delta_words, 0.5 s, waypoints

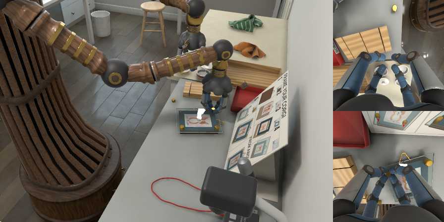R 222 780 981, 0 100 0, -88 0 -47, 13, tips 0 -16 179, 16 0 179, 0 16 179, -16 1 179. L 129 699 1211, -1 100 0, -93 -1 -37, 30, tips 0 25 179, 25 0 179, 0 -25 178, -25 0 179. Base. Camera 822, 1 63 77, 100 -2 0

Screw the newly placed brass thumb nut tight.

R up 1 ccw 6 open 2t500498500i501500500m500502500r499500500 L right 0 tipaway 0t500500500i499500500m500501500r500500500 B500500500
